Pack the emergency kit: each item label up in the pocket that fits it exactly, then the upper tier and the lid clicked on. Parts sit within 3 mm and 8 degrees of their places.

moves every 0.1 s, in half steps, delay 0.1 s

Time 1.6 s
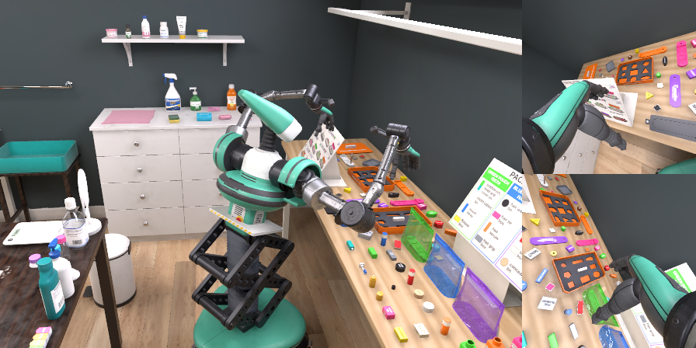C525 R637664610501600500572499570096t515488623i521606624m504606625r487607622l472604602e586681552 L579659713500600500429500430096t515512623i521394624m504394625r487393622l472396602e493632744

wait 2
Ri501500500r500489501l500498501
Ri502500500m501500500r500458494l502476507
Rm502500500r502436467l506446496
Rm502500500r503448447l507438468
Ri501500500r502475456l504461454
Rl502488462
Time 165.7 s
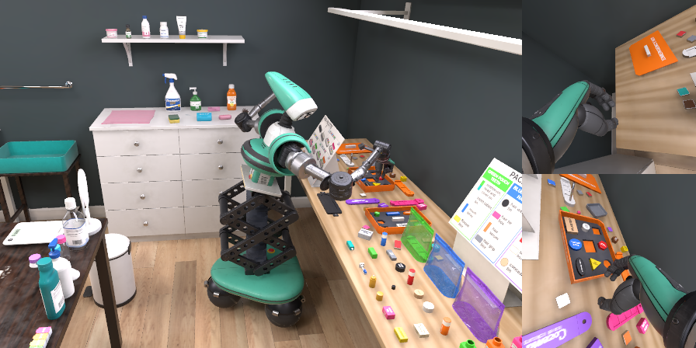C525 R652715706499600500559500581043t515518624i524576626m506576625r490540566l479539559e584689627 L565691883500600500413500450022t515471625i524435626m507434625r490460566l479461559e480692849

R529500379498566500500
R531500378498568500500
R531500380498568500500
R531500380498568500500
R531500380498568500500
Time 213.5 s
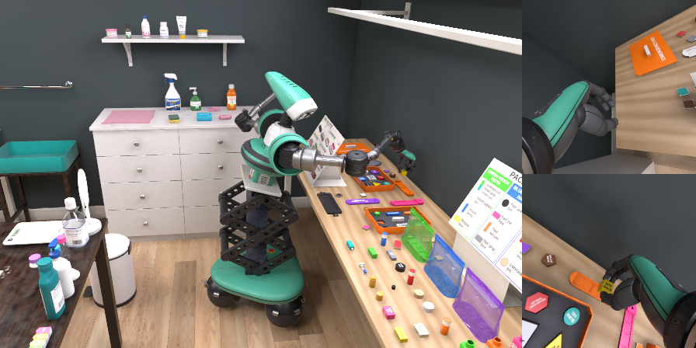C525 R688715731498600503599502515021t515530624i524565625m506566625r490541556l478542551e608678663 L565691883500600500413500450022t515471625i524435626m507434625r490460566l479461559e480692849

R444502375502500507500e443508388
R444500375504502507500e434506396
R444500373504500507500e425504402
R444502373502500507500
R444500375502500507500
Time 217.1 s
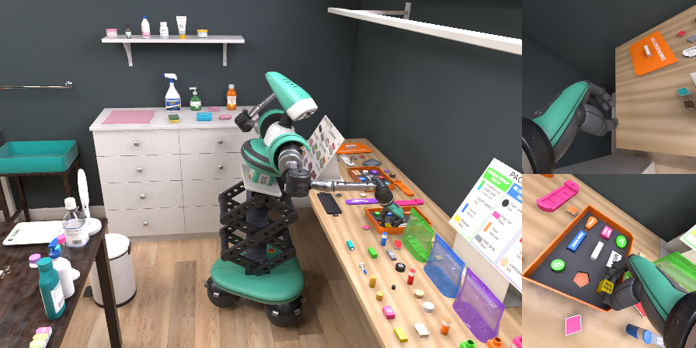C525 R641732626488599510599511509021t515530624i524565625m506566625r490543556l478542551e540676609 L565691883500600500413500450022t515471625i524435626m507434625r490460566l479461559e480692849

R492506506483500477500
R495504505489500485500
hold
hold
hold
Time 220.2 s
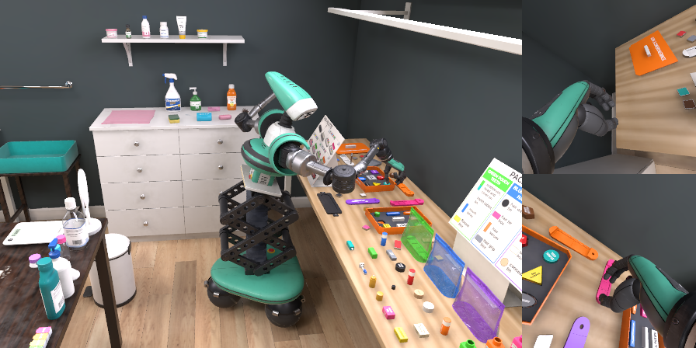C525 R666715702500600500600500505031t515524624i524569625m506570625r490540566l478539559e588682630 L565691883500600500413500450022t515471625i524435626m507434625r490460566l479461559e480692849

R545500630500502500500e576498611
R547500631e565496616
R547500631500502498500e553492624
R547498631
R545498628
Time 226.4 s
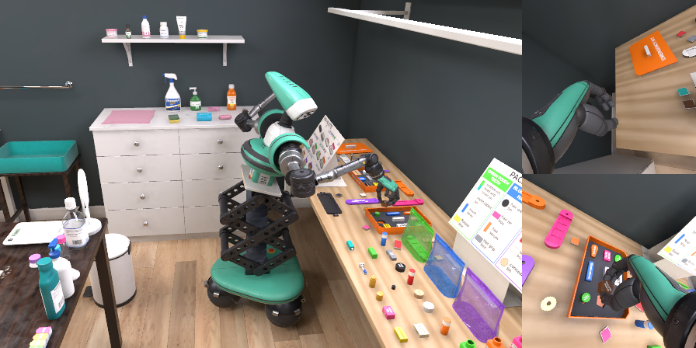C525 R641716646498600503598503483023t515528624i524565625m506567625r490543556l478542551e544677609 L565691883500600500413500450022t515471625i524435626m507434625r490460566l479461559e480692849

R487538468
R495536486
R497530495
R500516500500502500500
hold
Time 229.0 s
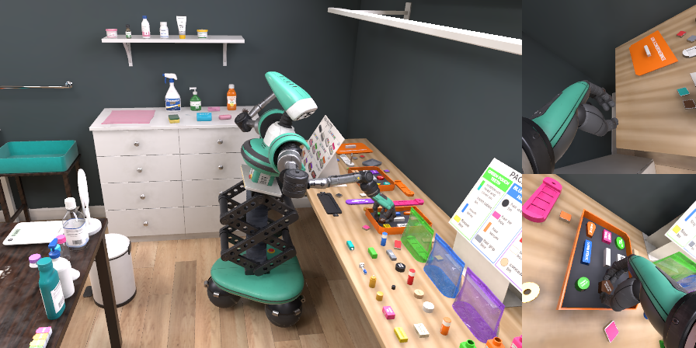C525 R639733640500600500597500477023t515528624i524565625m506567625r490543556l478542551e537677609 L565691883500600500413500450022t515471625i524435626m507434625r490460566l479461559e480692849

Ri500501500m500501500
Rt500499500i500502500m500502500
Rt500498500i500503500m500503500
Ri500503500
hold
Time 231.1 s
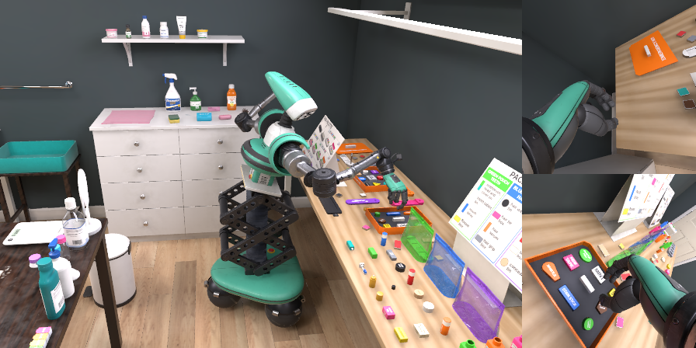C525 R651715641500600501554501416032t515524624i524570625m506571626r490540565l478540559e568679616 L565691883500600500413500450022t515471625i524435626m507434625r490460566l479461559e480692849

R524504504498544500500
R518508502498534500500
R512514501498524500500
R508518500500514500500
R504520501500506500500
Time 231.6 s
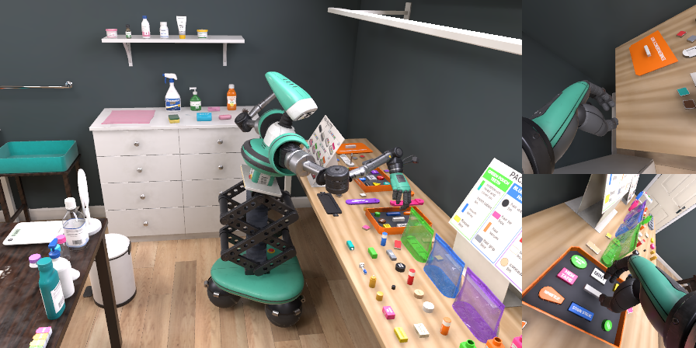C525 R657717642500600500516500401032t515524624i524570625m506571626r490540566l479539560e581679623 L565691883500600500413500450022t515471625i524435626m507434625r490460566l479461559e480692849

R500516500
R500510500
hold
hold
hold
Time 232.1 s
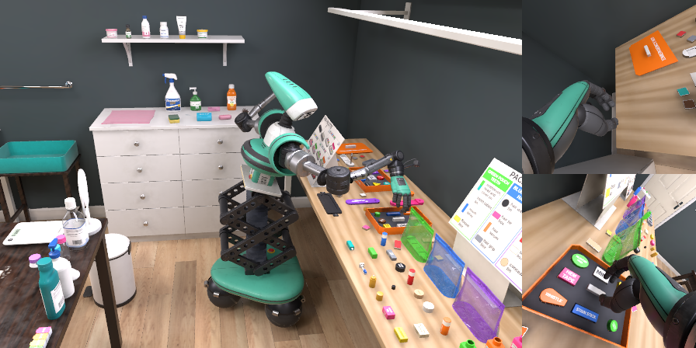C525 R658720642500600500514500401032t515524624i524570625m506571626r490540566l479539560e582680624 L565691883500600500413500450022t515471625i524435626m507434625r490460566l479461559e480692849

R500510500
R500524500
R500540498
R500546498
R499546498
R500540500
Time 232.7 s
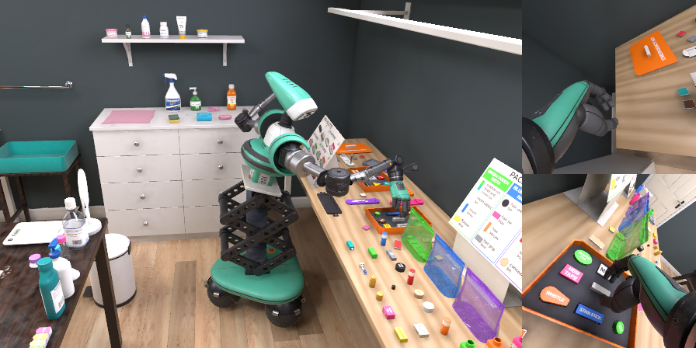C525 R658727642500600500514500401032t515524624i524570625m506571626r490540566l479539560e581682624 L565691883500600500413500450022t515471625i524435626m507434625r490460566l479461559e480692849

R500528500
R500518500
R500508500
Rt500499500
hold
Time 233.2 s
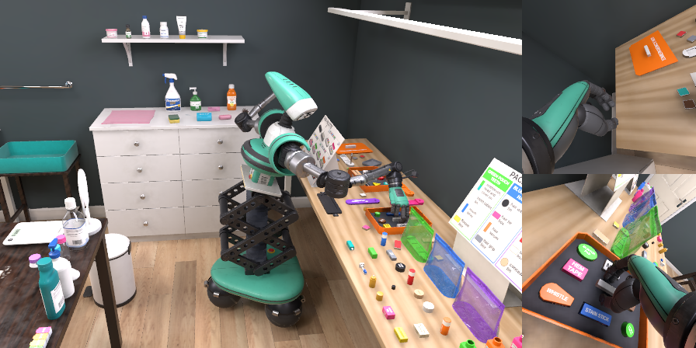C525 R658733642500600500514500401032t515524624i524570625m506570625r490540566l479539560e581684624 L565691883500600500413500450022t515471625i524435626m507434625r490460566l479461559e480692849

Rt501499501
Rm501501500
Rt500504501i500495500m500494500
Rt500509500i500489500m500489500
Rt500512500i500488500m500488500
Rt501512497i499496499m500496498l500500499
Rt504531488i498489495m499489493r500500498l500500498
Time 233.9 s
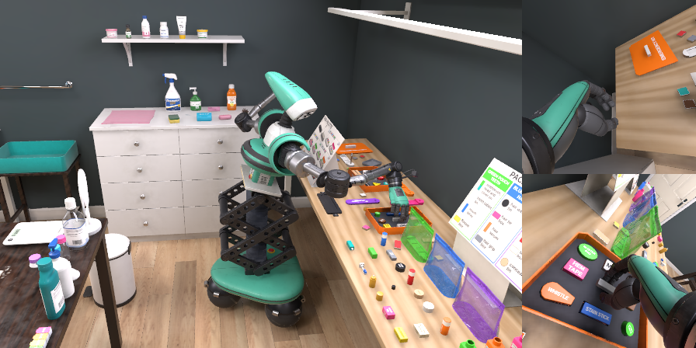C525 R658733642501600500514500401017t514529625i524561626m506561626r490540566l479539560e581684624 L565691884500600500413500450022t515471625i524435626m507434625r490460566l479461559e480692849

Rt506542477i496481491m499482489r500500497l501500497
R498502500t506541475i497479490m499480489
Ri497478490m499479489r500500497l501501497
Rr500500497
Rt505541475l500500498
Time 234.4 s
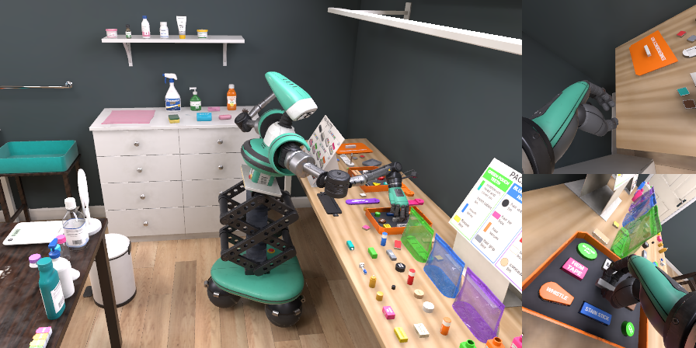C525 R658733642500600500513500401007t517537623i528559624m504559623r490540562l479539556e581684624 L565691883500600500413500450022t515471625i524435626m507434625r490460566l479461559e480692849

Rt505541475i491480491r500500497l500500498
Rt505540476i491481491m501481490l500500498
R500498500t504538478i493481492m501482491r500501497l500501498
R498494500t505537479l500501498e500490500
R500482500i498480491
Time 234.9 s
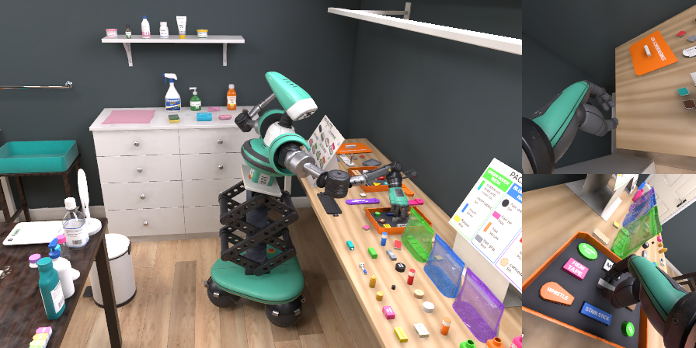C525 R658733642500600500514500401008t516537623i524559624m510559624r490540558l479540553e581684624 L565691883500600500413500450022t515471625i524435626m507434625r490460566l479461559e480692849

R502464500t503536480i495482492m495484492r499501498
R501446504500498500500t503533483i494485493m495484492l500501499
R502430511500494500500t503529486i494487495m495485492
R502432533500482500500t504527487i496488495r500502499
R505446563500464500500t504526488
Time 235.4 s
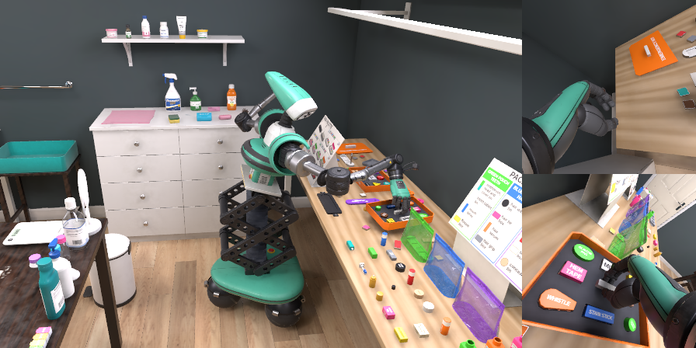C525 R658722643500600500516500401008t515537623i524559625m508561625r490541556l478541551e581681624 L565691883500600500413500450022t515471625i524435626m507434625r490460566l479461559e480692849

R509466593500448500500t504527487i497486494
R511480608500438500500t504531485i497483493m498483492e519492515
R512492614502434500500t505533483i497482492m498482491e519490515
R511496616502434500500t505537480i497479491m499479489
R511498616502434500500
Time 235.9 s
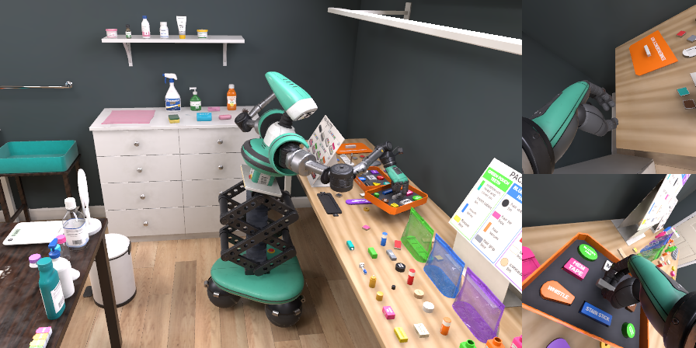C525 R661716668500600500561500420008t515536623i524559625m503559624r490543556l478541551e585679627 L565691883500600500413500450022t515471625i524435626m507434625r490460566l479461559e480692849

R511498616500434500500m502481490
R511498616500434500500t504536481i494482492m500482490
R511498616502434500500t505534483i493485493m500483491e528500529
R510498613502434500500t504531486i494487494m500485492e527498531
R511498608502436499500t504528488i495488495m498486493e527500533
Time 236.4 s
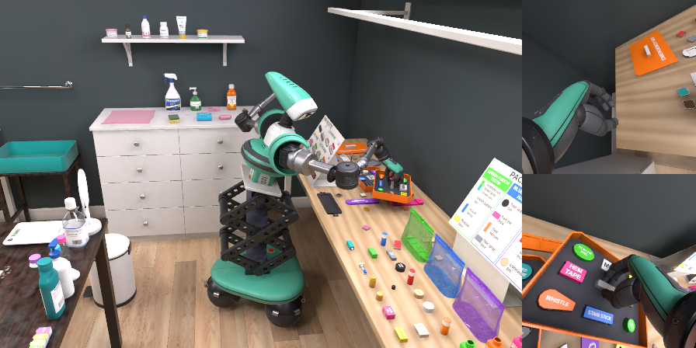C525 R664716697499600499594500466008t515536623i524558624m509559625r490543556l478541551e592679634 L565691883500600500413500450022t515471625i524435626m507434625r490460566l479461559e480692849

R509498599502442499500t503527489m497487494e525502533
R509500584502452500500t503526489i498488495m497488494e523502532
R508500568502462500500t503525489e518502527
R506500553502470500500t503524490i498488496
R504502536502478499500t503525490
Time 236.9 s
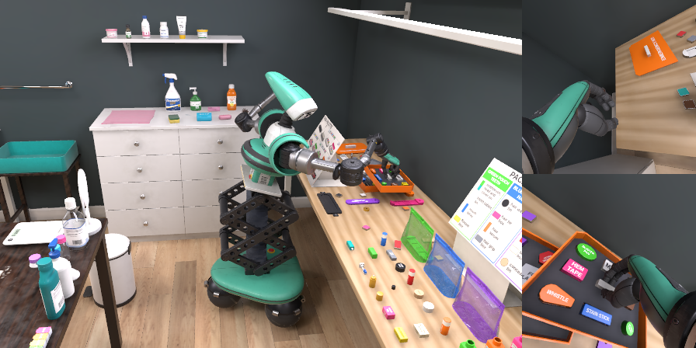C525 R666716719500600499600501510008t515536624i524559625m506559625r490543556l478541551e599679642 L565691883500600500413500450022t515471625i524435626m507434625r490460566l479461559e480692849

R501506521502488499500t503526489i497487495m499487494
R501506506
R500502500500498500500
Rt503524490
R500498500500500500500
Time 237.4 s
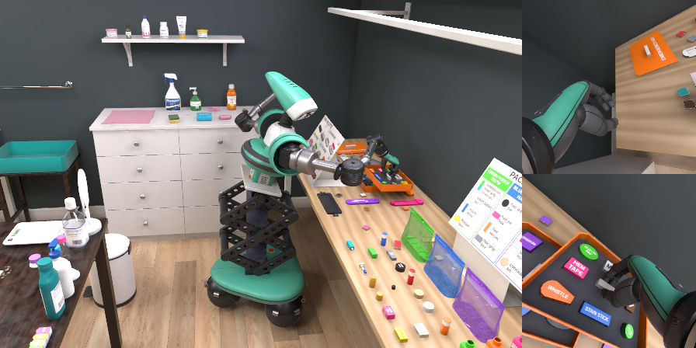C525 R666718723500600500598500518008t515536624i523559625m505559625r490543556l478541551e600680644 L565691883500600500413500450022t515471625i524435626m507434625r490460566l479461559e480692849

hold
hold
R496496509
R489496520
R483496537
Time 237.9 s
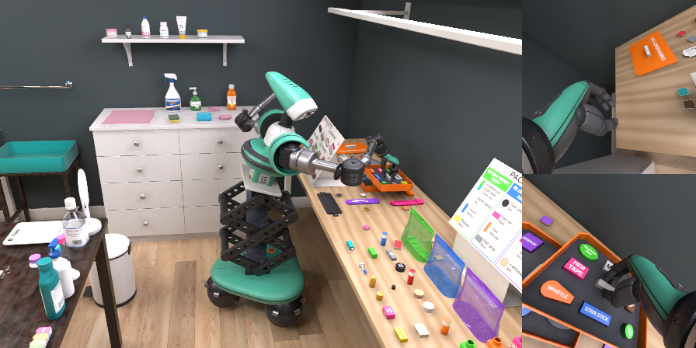C525 R666718724500600500598500518008t515536624i523559625m505559625r490543556l478541551e600681645 L565691883500600500413500450022t515471625i524435626m507434625r490460566l479461559e480692849

R478498550500498498500t502524490i499488495m500489494
R473498559
R471498561e518494537
R473498559500498498500e517492539
R476498556t502525489i497487495m500487494
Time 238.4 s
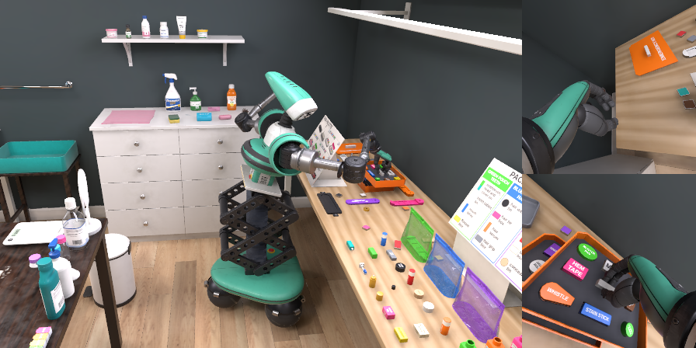C525 R660718737501600500598499519008t515536624i524559625m506559625r490543556l478541551e604681652 L565691883500600500413500450022t515471625i524435626m507434625r490460566l479461559e480692849

R478500550
R479500544
R483502537
R487504530500498498500
R491510519
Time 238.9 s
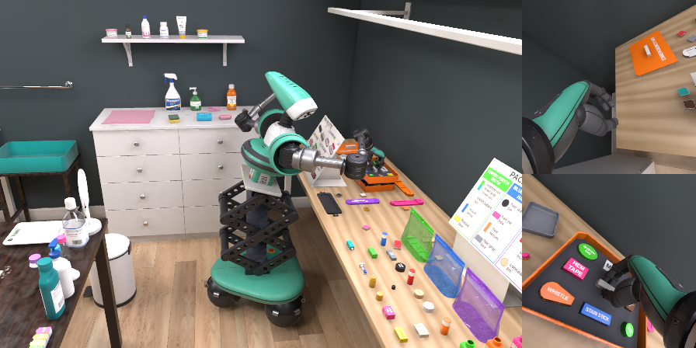C525 R655719749501600500598499520008t515536624i523559625m506559625r490543556l478541551e607680661 L565691883500600500413500450022t515471625i524435626m507434625r490460566l479461559e480692849

R493514511
R497514503
R498510500
hold
hold
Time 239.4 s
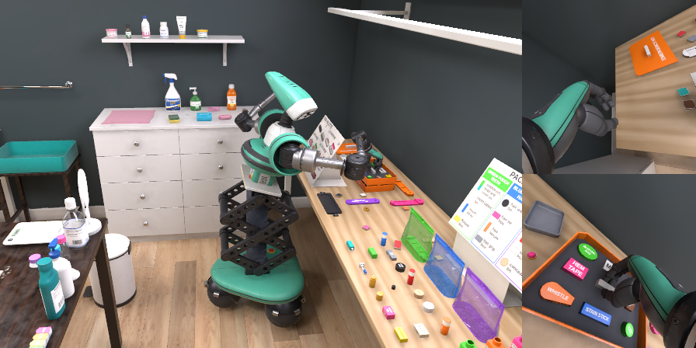C525 R654723751502600501598498520008t515536624i523559625m506559625r490543556l478541551e608682662 L565691883500600500413500450022t515471625i524435626m507434625r490460566l479461559e480692849

hold
R500498502498502500500
hold
R500498502498504500500
R500500500498504500500
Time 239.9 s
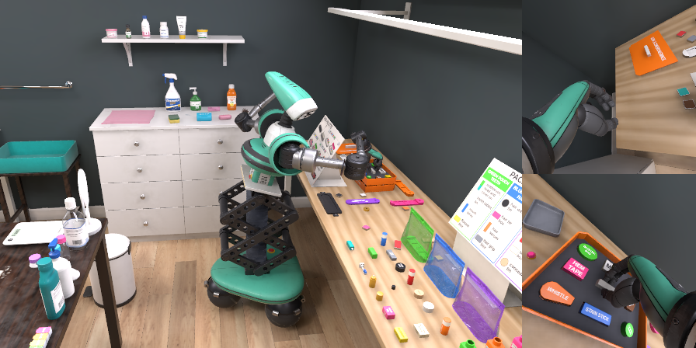C525 R654723751502600500598498519008t515536624i523559625m506559625r490543556l478541551e608682663 L565691883500600500413500450022t515471625i524435626m507434625r490460566l479461559e480692849

R498504500
R498508500t501525489m499487493
R498508500
R500506500
R500502500
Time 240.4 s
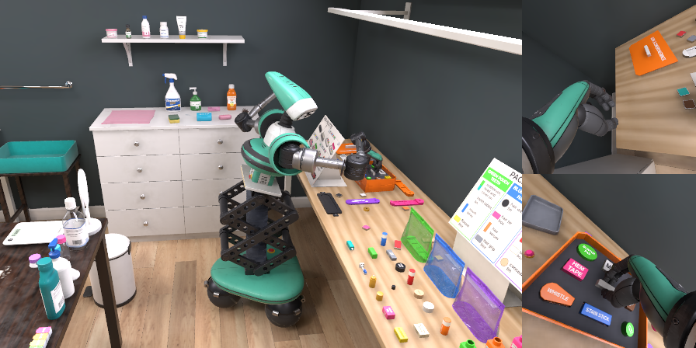C525 R654725751502600499598498518008t515536624i523559625m506559625r490543556l478541551e608683664 L565691883500600500413500450022t515471625i524435626m507434625r490460566l479461559e480692849

R500500500t501526489
Re502494500
hold
hold
hold
